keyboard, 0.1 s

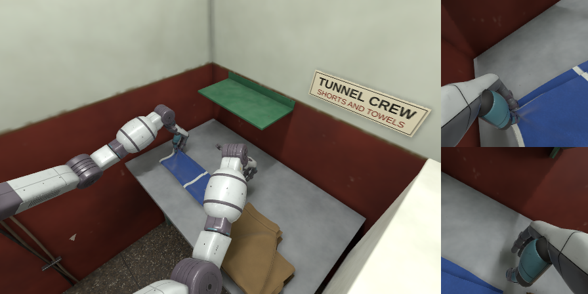R 104 839 711, -15 99 -4, 79 14 60, 38, tips 22 29 153, 30 87 154, 6 87 154. L -244 898 980, -24 94 -24, -66 -34 -67, 0, tips 20 -48 153, 31 -63 155, 5 -62 155. Base. Camera 952, 0 67 74, 100 0 0

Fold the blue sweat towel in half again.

L> d3 f2 w3 thumb 0 4 2 index 0 -3 2 middle -1 -2 1
